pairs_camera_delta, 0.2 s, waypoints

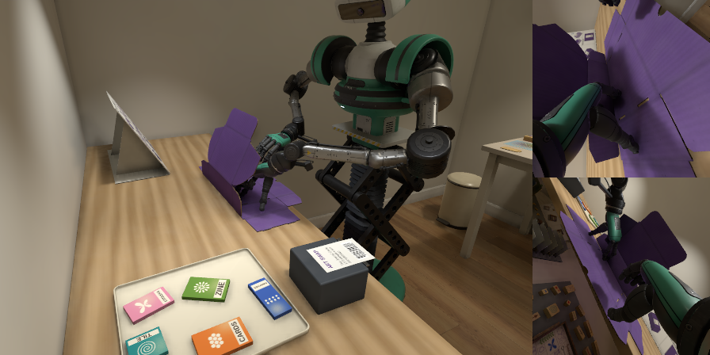R 2 -57 1213, -57 82 2, -29 -18 -94, 62, tips 15 8 125, 21 85 125, 4 85 125, -12 87 122, -28 92 108. L -48 69 1004, -40 91 9, 62 34 -71, 96, tips 15 13 123, 23 -105 124, 6 -107 125, -10 -40 66, -21 -39 59. Base. Camera 475, 1 -92 -39

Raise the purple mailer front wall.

R: position x=+29 y=+19 z=-11 rotation rx=-3.5 ry=-2.8 rz=+6.4 grip=-10 thumb thumb_x=+0 thumb_y=+3 thumb_z=+0 index index_x=+0 index_y=-5 index_z=+0 middle middle_x=+0 middle_y=-5 middle_z=+0 ring ring_x=+0 ring_y=-5 ring_z=+0 little little_x=+1 little_y=-7 little_z=+1 | L: position x=+1 y=+8 z=+3 rotation rx=-1.1 ry=+0.6 rz=-1.3 thumb thumb_x=+1 thumb_y=-1 thumb_z=+1 index index_x=+7 index_y=-4 index_z=-2 middle middle_x=+0 middle_y=+0 middle_z=+0 ring ring_x=+0 ring_y=+0 ring_z=+0 little little_x=+1 little_y=+0 little_z=-1
